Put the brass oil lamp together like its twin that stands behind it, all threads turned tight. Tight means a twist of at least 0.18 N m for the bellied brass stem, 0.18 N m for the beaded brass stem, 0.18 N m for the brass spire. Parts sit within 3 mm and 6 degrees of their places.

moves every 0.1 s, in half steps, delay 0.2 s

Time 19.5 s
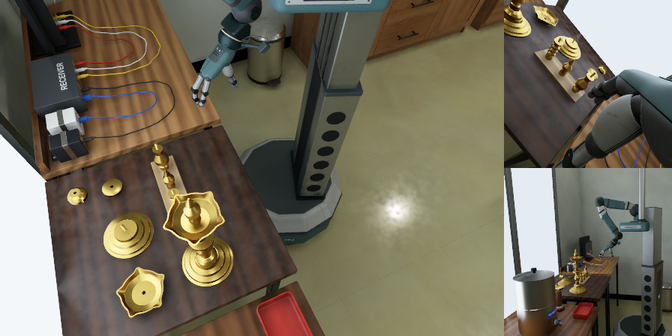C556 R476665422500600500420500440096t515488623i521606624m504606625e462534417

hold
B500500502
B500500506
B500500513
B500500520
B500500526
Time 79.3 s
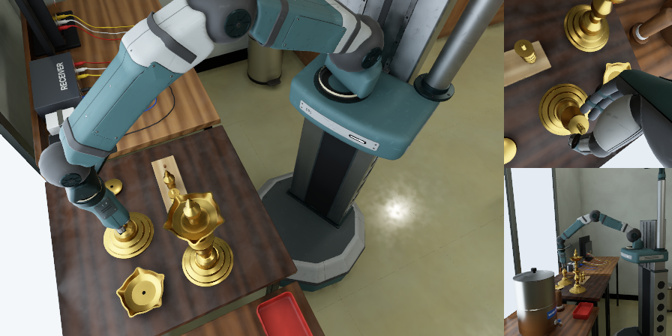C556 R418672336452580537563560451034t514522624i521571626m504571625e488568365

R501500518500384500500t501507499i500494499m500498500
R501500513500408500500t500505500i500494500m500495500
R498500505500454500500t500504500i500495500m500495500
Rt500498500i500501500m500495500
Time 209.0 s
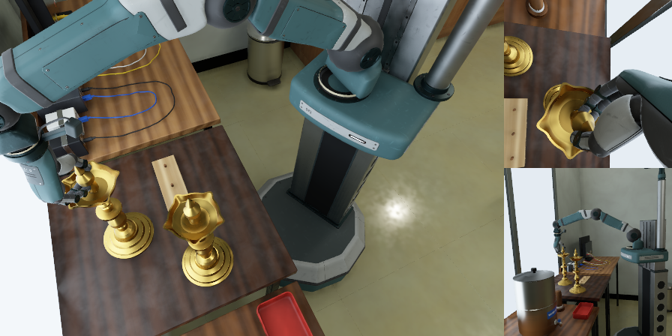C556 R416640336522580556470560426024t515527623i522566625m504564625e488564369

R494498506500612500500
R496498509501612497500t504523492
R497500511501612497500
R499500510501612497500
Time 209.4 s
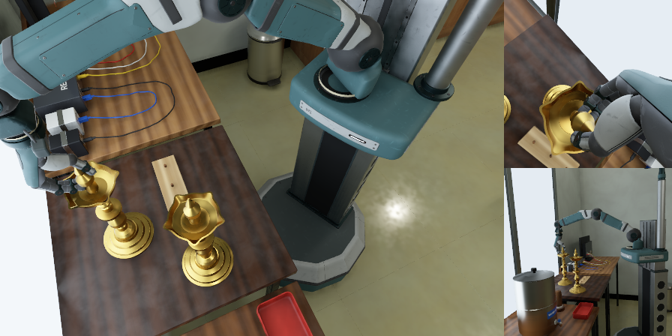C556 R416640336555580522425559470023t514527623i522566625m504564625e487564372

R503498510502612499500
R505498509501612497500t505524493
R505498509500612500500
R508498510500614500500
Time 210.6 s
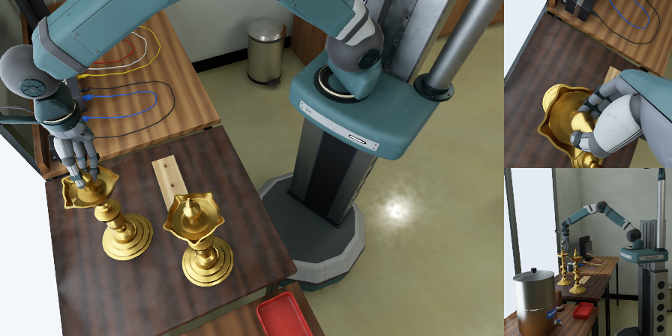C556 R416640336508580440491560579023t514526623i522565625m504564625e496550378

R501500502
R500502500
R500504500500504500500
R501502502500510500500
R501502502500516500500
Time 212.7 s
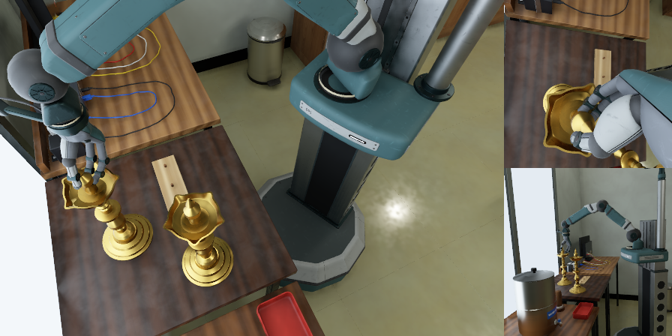C556 R417640336483580442523560577023t514526623i523565625m504563625e498548377

hold
R501502502500510500500
R503502501500518500500
R503502501500522500500t510525493
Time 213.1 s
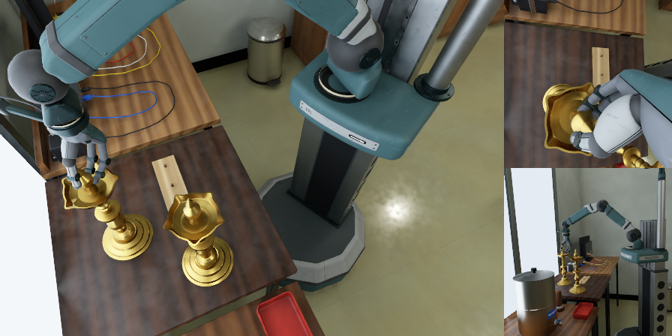C556 R417640336481580443526560576023t514526623i523565625m504563625e498548377

R504502500500522500500
R504502500500524500500
R504502500500524500500
R505502502498520501500
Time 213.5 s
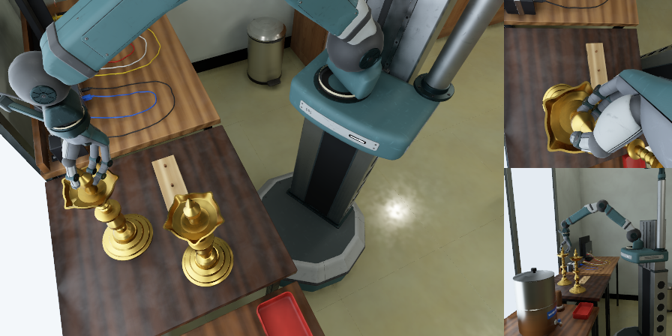C556 R417640336474580446536560572023t515526623i523565625m504563625e498548376

R505502502498514501500
R503500501500508500500t510525492i496479492
R503502501
hold
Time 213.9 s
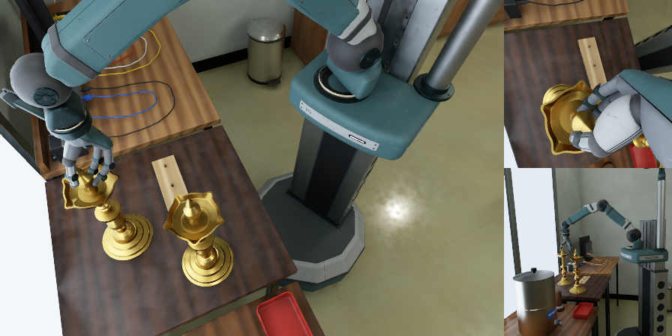C556 R417640336467580450545560566023t515526623i524564625m504563625e499548376

hold
R505500497t503519495i499485495m501493498
Rt500506499i500495499m500498500
Rt499499500i500501500m500501500
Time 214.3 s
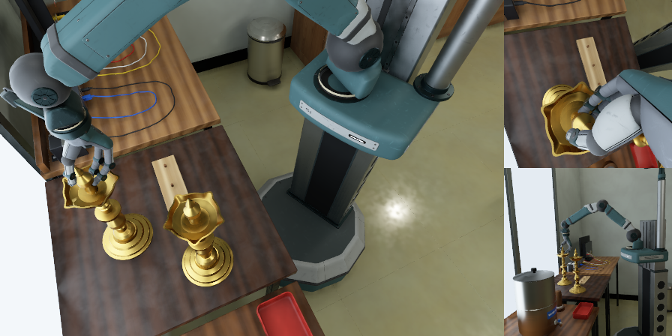C556 R416640337466580451546559566022t521526624i521564625m503562625e499548376

Rt499497500i500503500m500503500
Rt499496500i499505500m500505500
Rt496493500i499509500m500511500
Rt494493500m501509500
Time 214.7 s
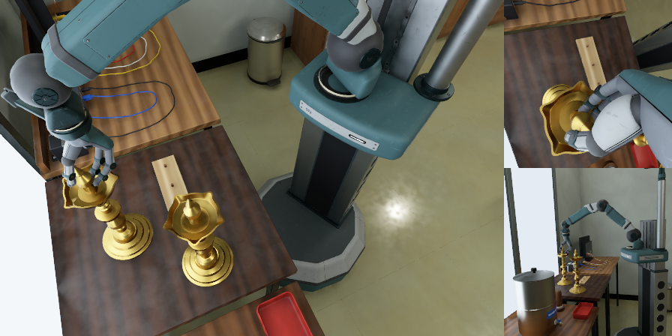C556 R417640336466580451546559566028t521523624i522567625m503565625e499548376

Ri500504500
Rt498501501
hold
Rm500502501
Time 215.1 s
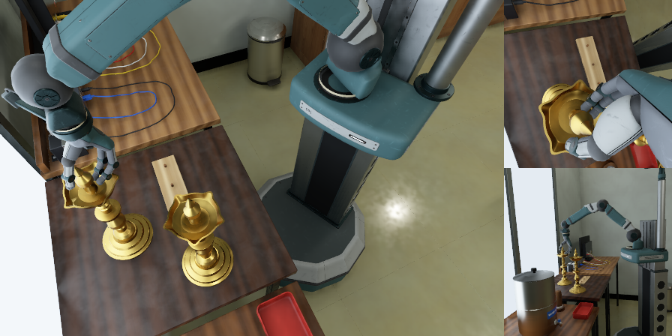C556 R417640336466580451546560566043t515516624i521574626m504573625e499548376

Rt500502500m500503501
hold
R498500501500496500500t500502500i500499500m500501500
R497500502500472500500t500506499i500496499m500498499
R493500504498448501500t500510498i500494499m500497499
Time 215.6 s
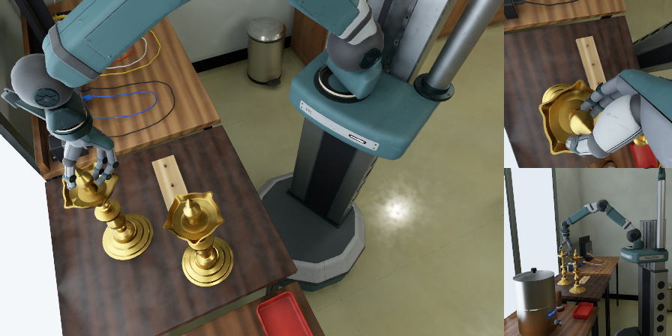C556 R417640336466580451546560566040t515519625i521574626m504574625e499548376

R490498503498436501500t500501500i500499500m500499500
R490498503500438500500i500497501m500496501
R493500504500460500500i500497501
Rt500498500i500495500m500495500
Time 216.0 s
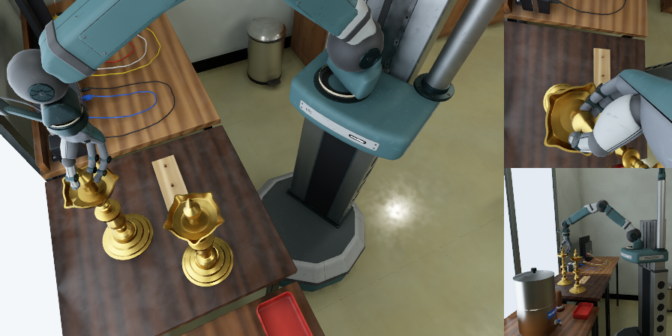C556 R416640336486580442519560578033t515524624i521570625m504572625e498549377

Ri500494500m500494500
R502498499500500500500i500494500m500495500
Ri500499500m500495500
Rt501512498i499492497m500497498
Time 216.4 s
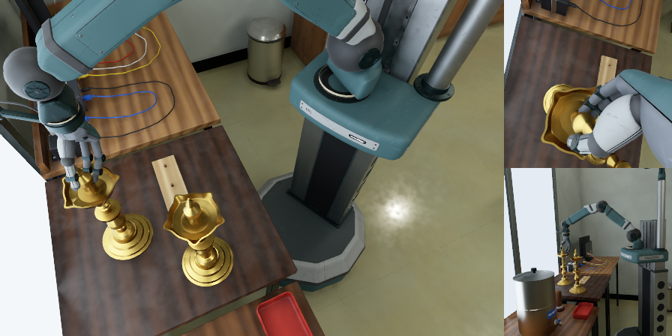C556 R416640337493580440510560579030t515521624i521566626m504566626e497549377

Rt502523495i499485495m500494497
R499500498500502500500t502529491i499479492m500490495
R502500499500512500500i499478492
R504500500499528503500i499477491m501488495
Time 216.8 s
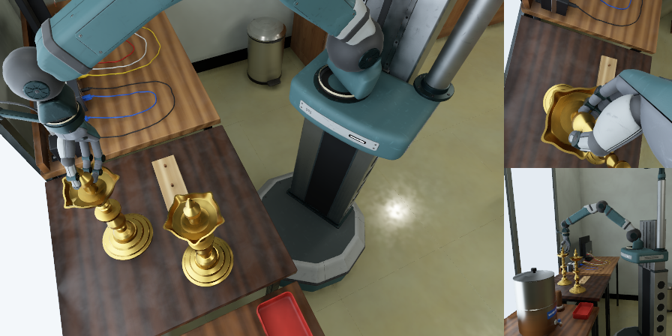C556 R416640336493580441510560579024t516526624i521565626m504565625e497549377

R506500499499552503500
R508500498501566502500
R504500500500548500500
R503500501
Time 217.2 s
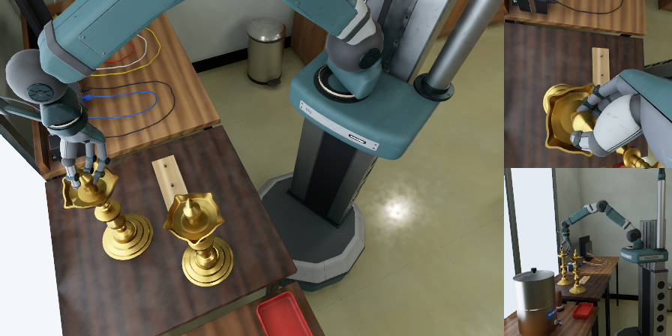C556 R416640336478580445531560574023t513527623i524564626m504565625e498549377

Rt508525492
hold
R503498501497502504500
R503498501497508504500t509526492
R503498501499514503500
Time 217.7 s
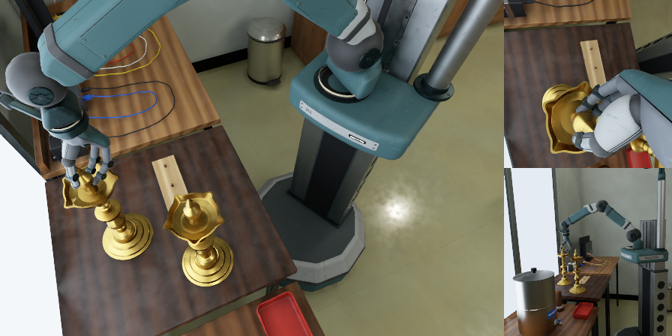C556 R416640336471581449541559569022t512527623i525563625m504565625e498549376

R503498501499516503500
R504498500499518503500
R504498500499520503500t510526491i495478491
R504498500499520503500
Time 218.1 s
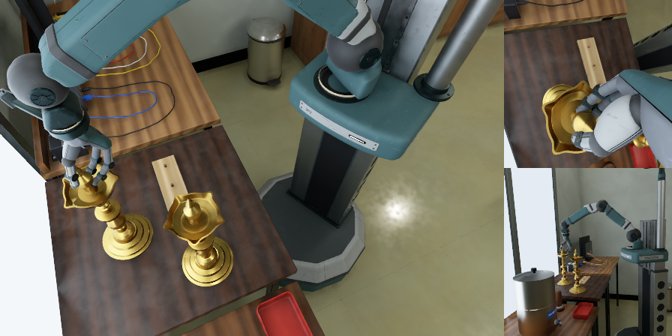C556 R416640336467581451546559566022t512527623i525563625m504565625e499548376

R504498500499516503500
R503500498499512503500
R502500499499508503500
Rt511526491i496478491m501487495
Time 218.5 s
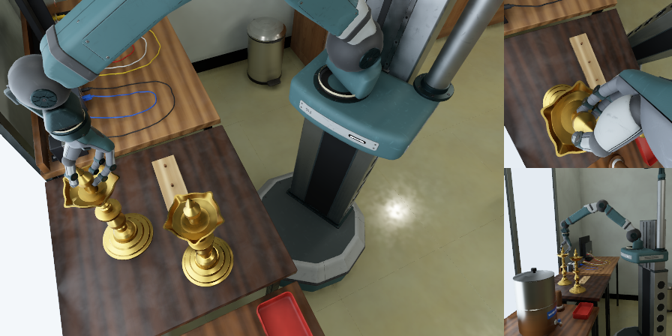C556 R416640337461581456554559560022t512527623i524564626m504565625e499548376

hold
hold
Rt509520494i498483494m501490497
R503500496t503507499i499494499m501497499
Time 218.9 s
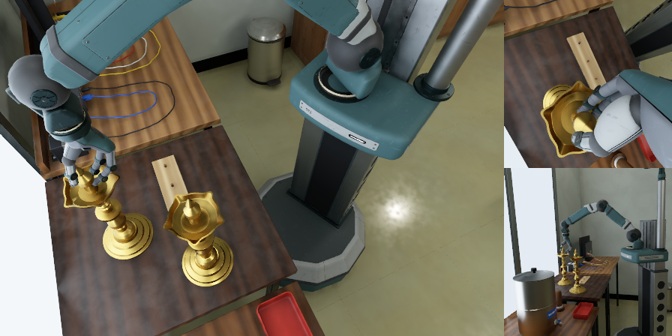C556 R416640337459581457556559558023t512527623i522564626m503565625e499548376

Rt497499500i500501500m500501500
Rt497497500i500503500m500503500
Rt498495500i500505500m500505500
Rt499493500i499509499m501507500
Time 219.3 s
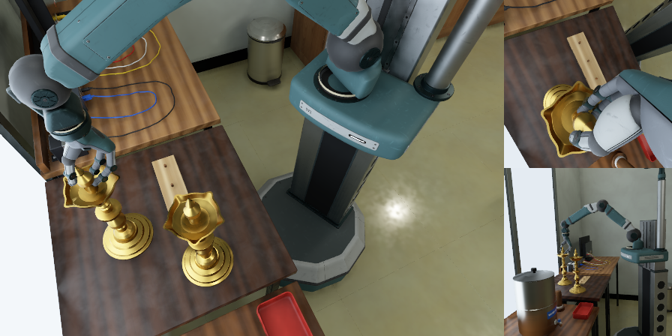C556 R416640337459580457556560558025t515526624i523565626m503566625e499548376

R502500499t501494500i499508499m501505500
Rt502499500i498505499m501502500
R498494501t502501501i499500500
R500466500
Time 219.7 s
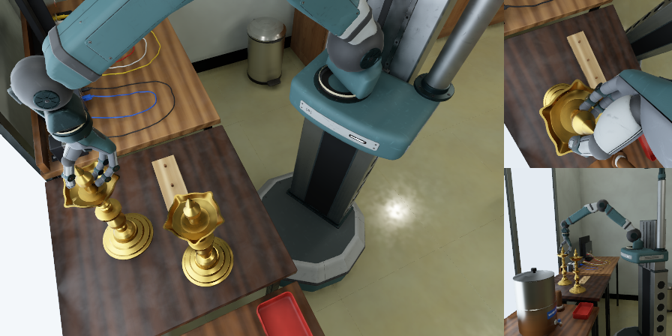C556 R417640336458580457556560558039t513520624i522574625m504573625e499548376

R500432500i500498500
R505404502
R513394507t500493500i500503500m500504499
R544416521t500489500i500510501m500511500
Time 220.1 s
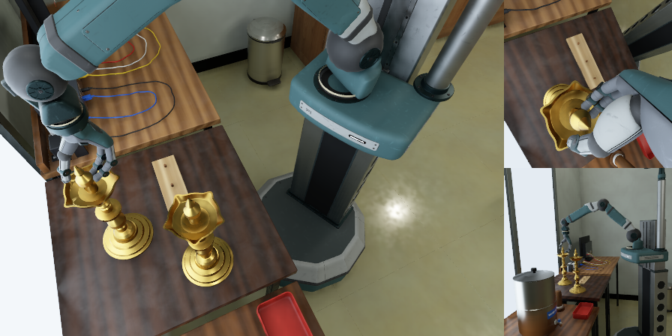C556 R417633336458580457556560557041t515520625i521577625m504576626e501546376

R575446536i500510500
R596474545i500505500m500505500
R597492547
R581500540
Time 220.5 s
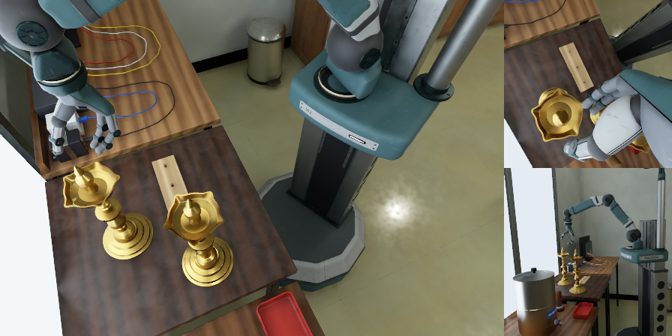C556 R425616340458580457555560557057t515512625i521583626m504583625e512537382

R559502529
R531502515
R509502504
hold
